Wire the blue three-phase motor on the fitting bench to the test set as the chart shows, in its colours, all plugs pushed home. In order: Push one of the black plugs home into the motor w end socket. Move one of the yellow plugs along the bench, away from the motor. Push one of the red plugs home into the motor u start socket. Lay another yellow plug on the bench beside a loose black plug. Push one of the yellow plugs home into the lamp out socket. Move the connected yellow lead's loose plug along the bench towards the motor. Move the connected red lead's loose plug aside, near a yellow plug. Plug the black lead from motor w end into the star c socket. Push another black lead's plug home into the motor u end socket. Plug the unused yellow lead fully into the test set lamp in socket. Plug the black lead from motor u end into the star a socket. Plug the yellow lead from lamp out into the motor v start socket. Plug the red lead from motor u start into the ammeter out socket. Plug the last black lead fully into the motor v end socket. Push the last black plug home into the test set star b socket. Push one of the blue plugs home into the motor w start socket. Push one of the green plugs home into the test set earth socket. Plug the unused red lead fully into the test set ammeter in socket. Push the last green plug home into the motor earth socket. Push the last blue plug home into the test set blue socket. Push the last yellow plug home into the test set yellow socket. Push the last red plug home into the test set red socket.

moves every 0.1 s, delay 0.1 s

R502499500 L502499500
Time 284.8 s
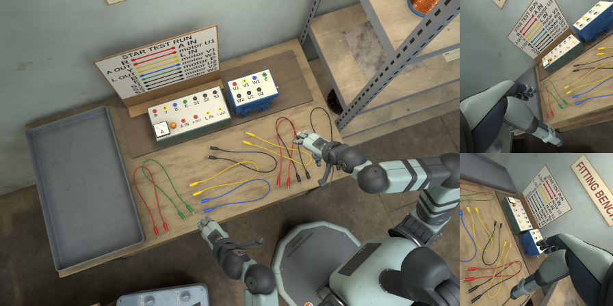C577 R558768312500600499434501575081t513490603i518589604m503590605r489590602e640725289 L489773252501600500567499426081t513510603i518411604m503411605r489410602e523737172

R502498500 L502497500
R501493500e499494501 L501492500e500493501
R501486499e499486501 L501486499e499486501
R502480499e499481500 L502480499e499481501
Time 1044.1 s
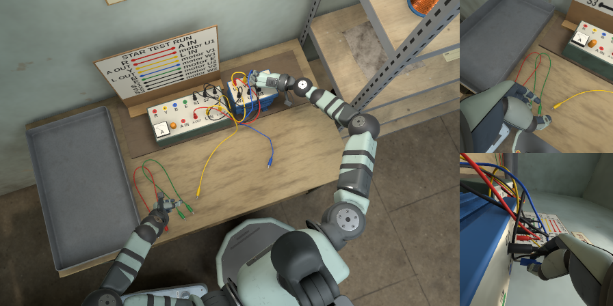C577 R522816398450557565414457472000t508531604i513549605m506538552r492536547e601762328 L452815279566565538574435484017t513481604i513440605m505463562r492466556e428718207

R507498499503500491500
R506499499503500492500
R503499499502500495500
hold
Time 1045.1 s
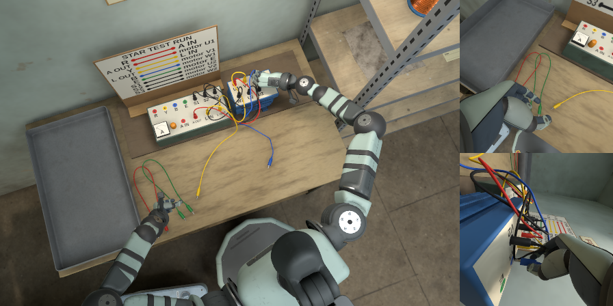C577 R525815399457559568410469470000t508531604i513549605m506538552r492536547e604757328 L452815279566565538574435484017t513481604i513440605m505463562r492466556e428718207

R500501499
R500501499
R499501498
R500501498
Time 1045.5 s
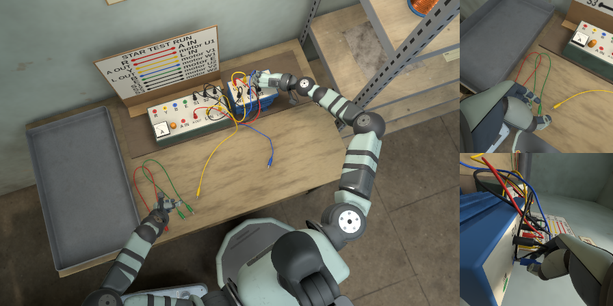C577 R525816399456559568410468470000t508531604i513549605m506538552r492536547e603758328 L452814279566565538574435484017t513481604i513440605m505463562r492466556e428718207

hold
hold
hold
hold
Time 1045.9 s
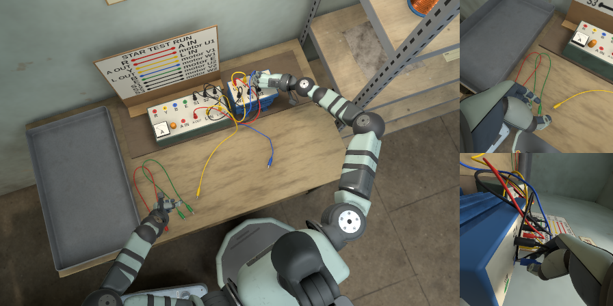C577 R525817399456558568410468469000t508531604i513549605m506538552r492536547e603758328 L452814279566565538574435484017t513481604i513440605m505463562r492466556e428718207

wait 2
R499499499
R499499499503500496500
R499499498505500493500
R500499498506500492500
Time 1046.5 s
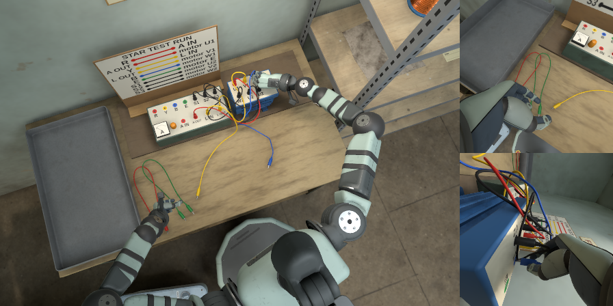C577 R525817399458558569409471469000t508531604i513549605m506538552r492536547e603757328 L452814279566565538574435484017t513481604i513440605m505463562r492466556e428718207

R500499499505500492500
R500499499503500494500
hold
hold
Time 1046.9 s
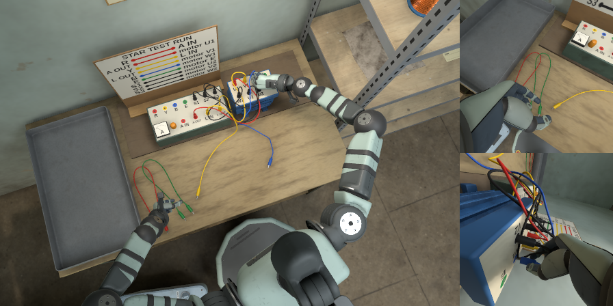C577 R524817399464558573407483467000t509531604i513550605m506538552r492536547e603753328 L452814279566565538574435484017t513481604i513440605m505463562r492466556e428718207

hold
hold
R500499499502500497500
R500499499503500495500
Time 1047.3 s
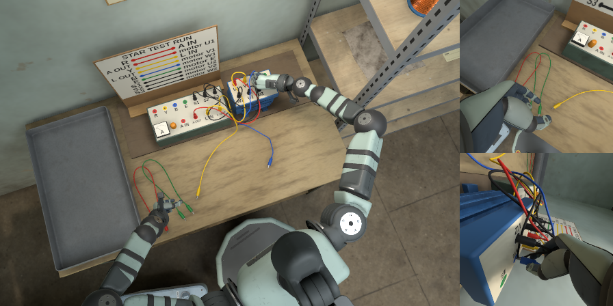C577 R525817399464558573407484467000t510531604i513550605m506538552r492536547e603753328 L452814279566565538574435484017t513481604i513440605m505463562r492466556e428718207

R499499499503500494500
R499499499504500493500
R500499499504500493500
R500499499503501493500e497496501
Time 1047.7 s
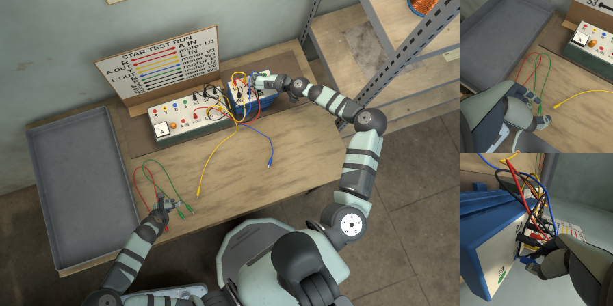C577 R524816399469557576406495466000t511531604i513550605m506538552r492536547e602750328 L452814279566565538574435484017t513481604i513440605m505463562r492466556e428718207

R500500499502501495500
hold
hold
R501500499500500500500
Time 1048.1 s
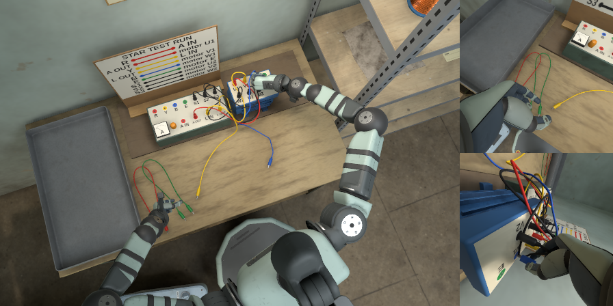C577 R524816399473557578406500467000t512531604i513550605m506538552r492536547e601749328 L452814279566565538574435484017t513481604i513440605m505463562r492466556e428718207

hold
hold
hold
R500498498
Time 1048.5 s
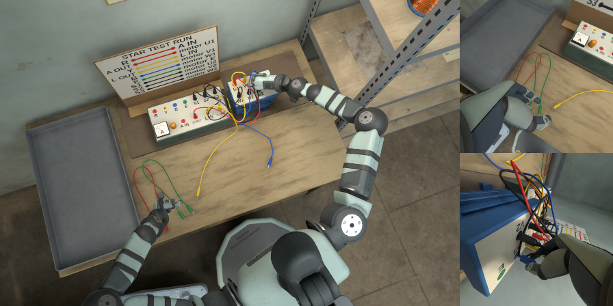C577 R524816399473557577406500467000t512531604i513550605m506538552r492536547e602749328 L452814279566565538574435484017t513481604i513440605m505463562r492466556e428718207

R501495498
R501493499
R500492499
R499489501
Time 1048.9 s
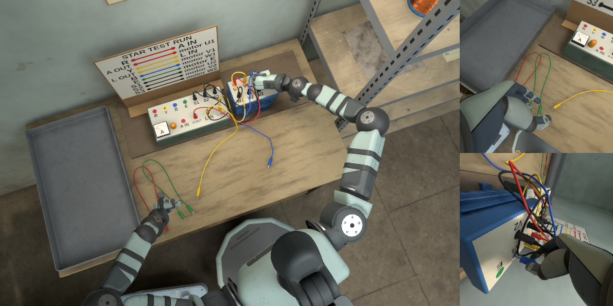C577 R525815399473557577406500467000t511531604i513549605m506538552r492536547e602748328 L452815279566565538574435484017t513481604i513440605m505463562r492466556e428718207

R500487502
R498486503
R497487502
R493491499
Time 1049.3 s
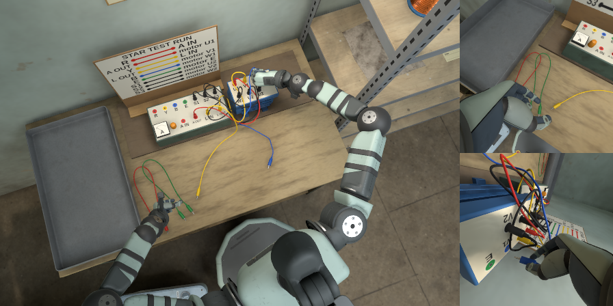C577 R524810400473557578406500467000t510531604i513549605m506538552r492536547e602746328 L452814279566565538574435484017t513481604i513440605m505463562r492466556e428718207

R491495496
R491499494
R492503493
R494508493
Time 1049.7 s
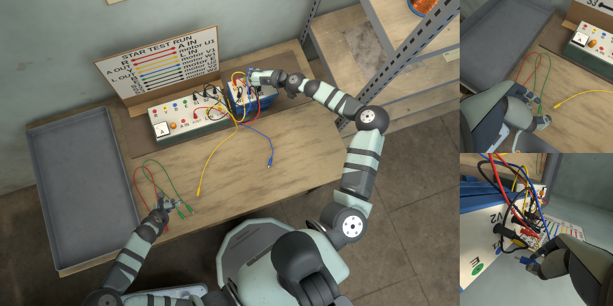C577 R521809399473557578406500467000t510531604i513549605m506538552r492536547e601744328 L452814279566565538574435484017t513481604i513440605m505463562r492466556e428718207

R497511494
R500512495
R501510496
R501505498
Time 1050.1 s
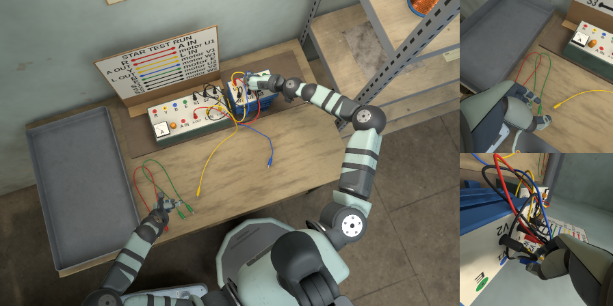C577 R519814397473557578406500467000t510531604i513549605m506538552r492536547e599746329 L452815279566565538574435484017t513481604i513440605m505463562r492466556e428718207

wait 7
R500500499
hold
hold
hold
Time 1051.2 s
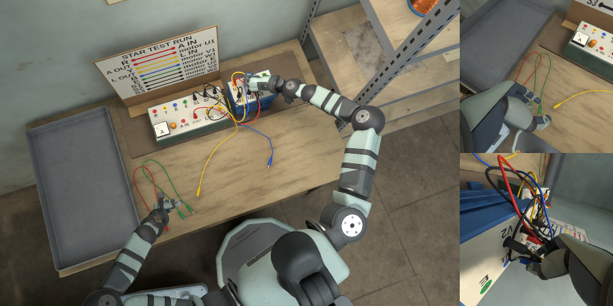C577 R519815397473557577406500467000t510531604i513549605m506538552r492536547e599747329 L452814279566565538574435484017t513481604i513440605m505463562r492466556e428718207

R501501499
R502502499
R504501500
R507500501
R509500502
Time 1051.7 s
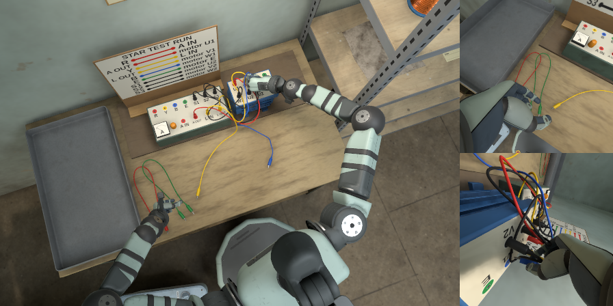C577 R520815397473557577406500467000t510531604i513550605m506538552r492536547e599747329 L452814279566565538574435484017t513481604i513440605m505463562r492466556e428718207

R510500503
R511499503
R511499501
R512499500
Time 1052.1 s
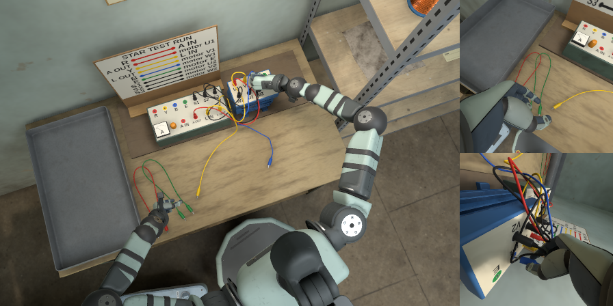C577 R524815399473557578406500467000t510531604i513550605m506538552r492536547e601748328 L452815279566565538574435484017t513481604i513440605m505463562r492466556e428718207

R512499499
R512499498
R512499498
R511499497
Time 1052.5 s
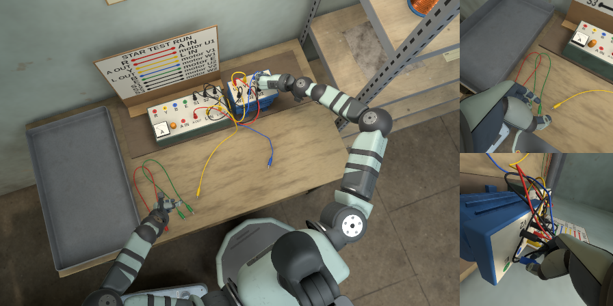C577 R529816399473557578406500467000t510531604i513550605m506538552r492536547e605748327 L452814279566565538574435484017t513481604i513440605m505463562r492466556e428718207

R509498497
Re506505498
hold
R497499498
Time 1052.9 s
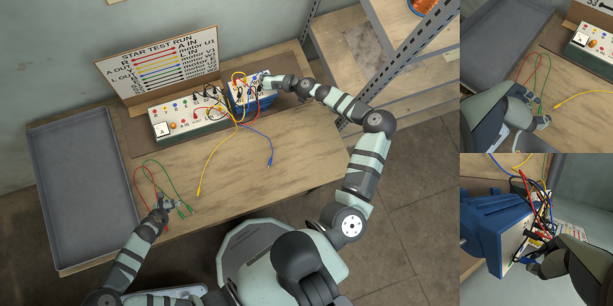C577 R532815398473557578406501467000t510531604i513550605m506538552r492536547e608748326 L452815279566565538574435484017t513481604i513440605m505463562r492466556e428718207

R490498499
R485497499
R483497499
R485497498
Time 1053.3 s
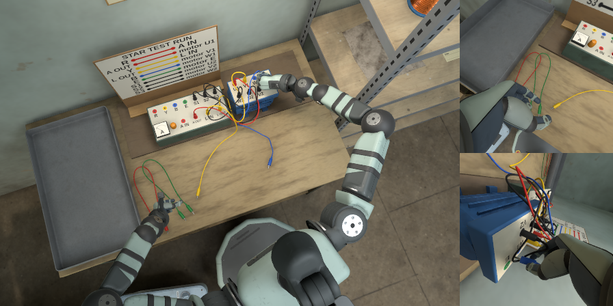C577 R529815398473557578406500467000t510531604i513550605m506538552r492536547e605748327 L452814279565565538574435484017t513481604i513440605m505463562r492466556e428718207

R488498497
R493499497
hold
R500499499
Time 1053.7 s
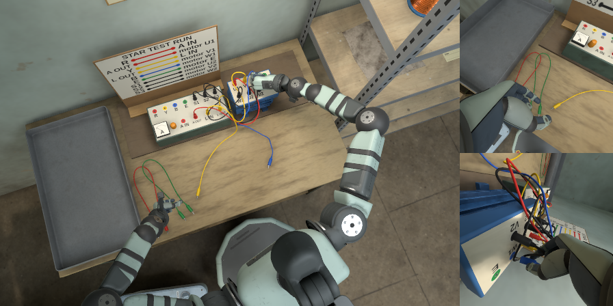C577 R523815398473557578406500467000t510531604i513550605m506538552r492536547e602748328 L452815279566565538574435484017t513481604i513440605m505463562r492466556e428718207

hold
hold
hold
hold
R501495500
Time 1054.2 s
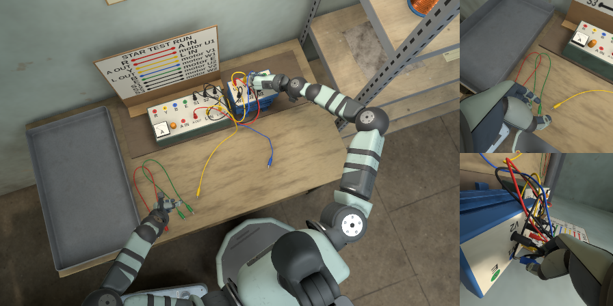C577 R523815398473557577406500467000t510531604i513550605m506538552r492536547e602748328 L452814279566565538574435484017t513481604i513440605m505463562r492466556e428718207

R502491501
R502486504
R500483505
R496482504
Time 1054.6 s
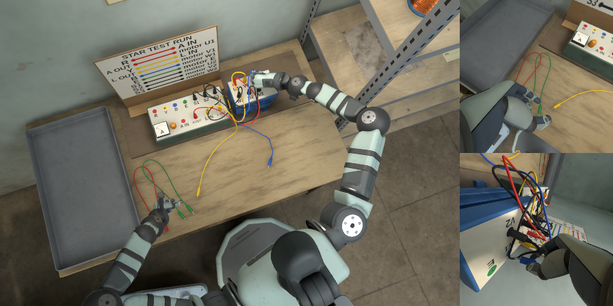C577 R524812399473557577406500467000t510531604i513550605m506538552r492536547e602746328 L452815279566565538574435484017t513481604i513440605m505463562r492466556e428718207

R492485501
R489491498
R488498495
R491505494
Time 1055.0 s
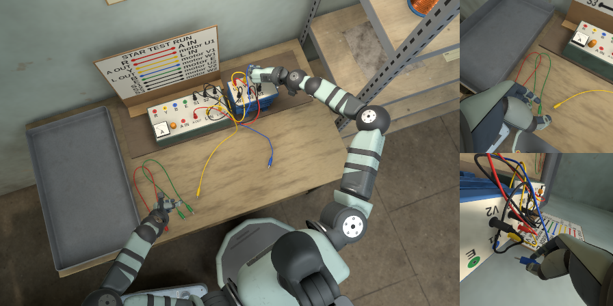C577 R521806401473557578406500467000t510531604i513550605m506538552r492536547e601744328 L452814279566565538574435484017t513481604i513440605m505463562r492466556e428718207

R495510494
R498514496
R500516497
R501514498
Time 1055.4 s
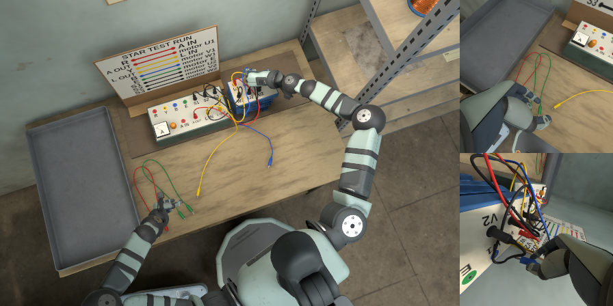C577 R518810399473557578406500467000t510531604i513550605m506538552r492536547e598745329 L452814279566565538574435484017t513481604i513440605m505463562r492466556e428718207

R502513498
R504508500
R506505501
R508501502
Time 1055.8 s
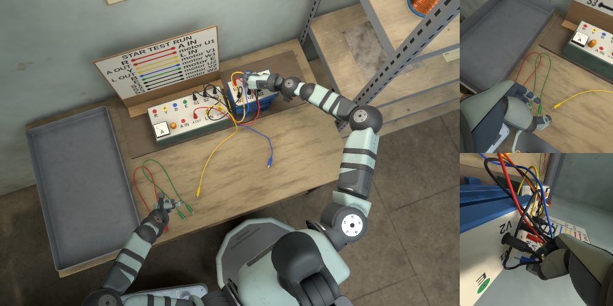C577 R519815399473557578406500467000t510531604i513550605m506538552r492536547e597748330 L452814279566565538574435484017t513481604i513440605m505463562r492466556e428718207

R511499502
R513499502
R514499501
R515499500
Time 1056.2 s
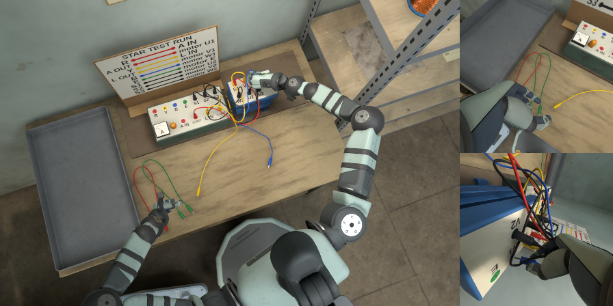C577 R523816400473557578406500467000t510531604i513550605m506538552r492536547e599748329 L452815279566565538574435484017t513481604i513440605m505463562r492466556e428718207

R513499499
R508499499
R502498498
hold
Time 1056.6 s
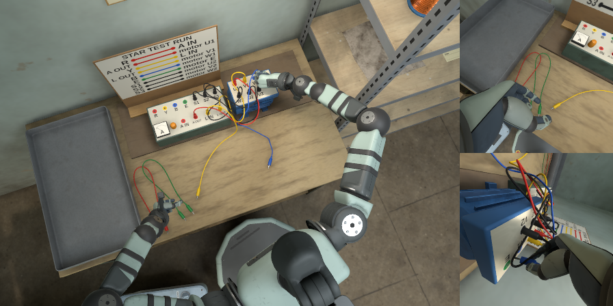C577 R528816400473557578406500467000t510531604i513550605m506538552r492536547e603748328 L452814279565565538574435484017t513481604i513440605m505463562r492466556e428718207

hold
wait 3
R500498499
hold
hold
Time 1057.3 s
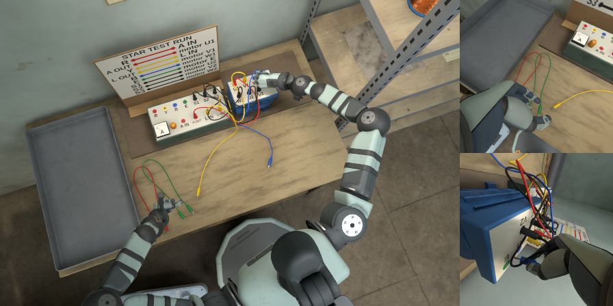C577 R528815400473557578406500467000t510531604i513550605m506538552r492536547e603748328 L452814279566565538574435484017t513481604i513440605m505463562r492466556e428718207

hold
R514500502
R526501504
R525501500
R519500496
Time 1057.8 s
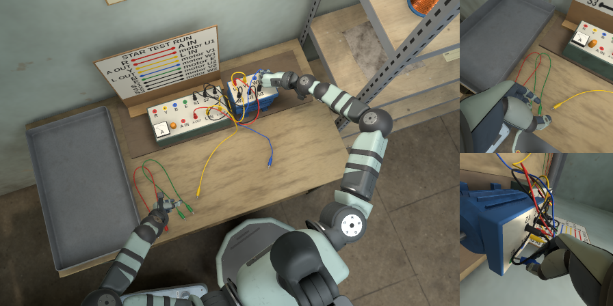C577 R533816401473557578406500467000t510531604i513550605m506538552r492536547e606748327 L452815279566565538574435484017t513481604i513440605m505463562r492466556e428718207

R515500492
R512500491
R509500489e513503493
R508499487
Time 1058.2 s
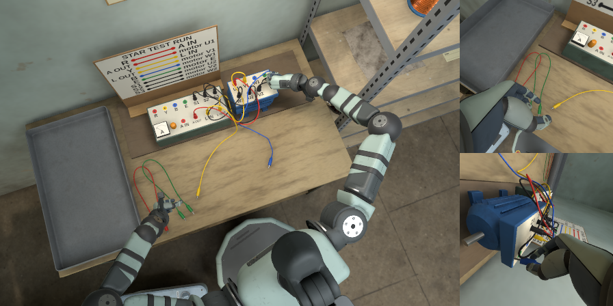C577 R540816399473557578406500467000t510531604i513550605m506538552r492536547e611748324 L452814279566565538574435484017t513481604i513440605m505463562r492466556e428718207

R508499486
R506498488
R503499492
R501499496
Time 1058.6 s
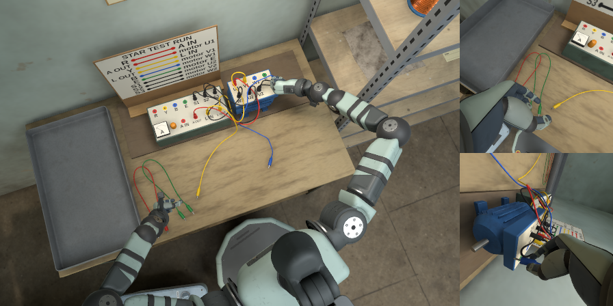C577 R543816394473557578406500467000t509531604i513550605m506538552r492536547e617749321 L452814279566565538574435484017t513481604i513440605m505463562r492466556e428718207

hold
hold
hold
hold
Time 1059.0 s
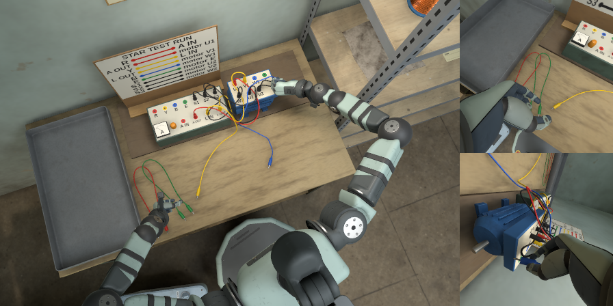C577 R543816394473557578406500467000t509531604i513550605m506538552r492536547e618749320 L452815279566565538574435484017t513481604i513440605m505463562r492466556e428718207

hold
R499494499500502500500
R497490500500504500500
R494486502500505500500
R491483504501506500500
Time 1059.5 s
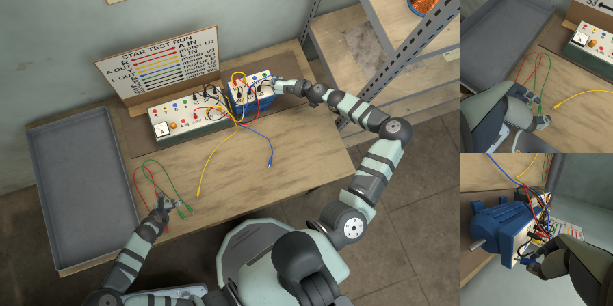C577 R542814394476557578404500471000t509531604i513550605m506538552r492536547e618748320 L452814279566565538574435484017t513481604i513440605m505463562r492466556e428718207

R486481505501506500500
R482481505500505500500
R478484504500502500500
R476488502500499500500
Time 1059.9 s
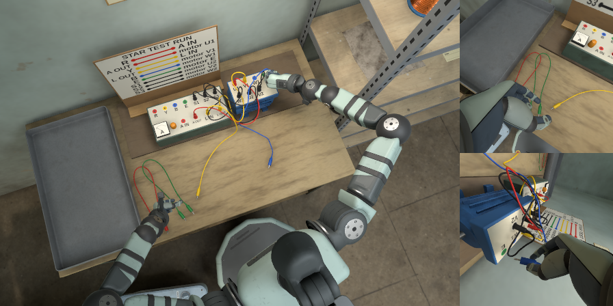C577 R536806397482557580402500478000t509531604i513550605m506538552r492536547e615744322 L452814279565565538574435484017t513481604i513440605m505463562r492466556e428718207

R476495501500496500500
R478501500500494500500
R483505499500493500500
R489507498500493500500
